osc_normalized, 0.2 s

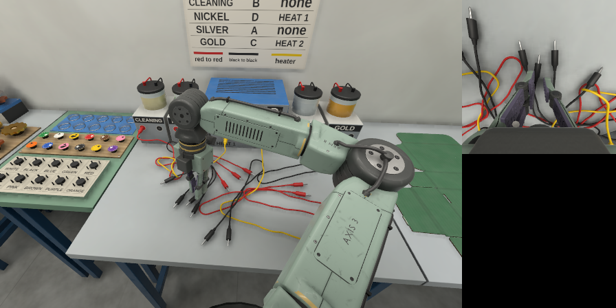R 620 126 827, -7 3 -100, 46 89 0, 16. Base. Camera 240 5 1300, 75 5 -66, 6 -100 0

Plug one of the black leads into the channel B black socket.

[0.000, 0.000, 0.000, 0.000, 0.000, 0.000, 0.73, 0.000, 0.000, 0.000]
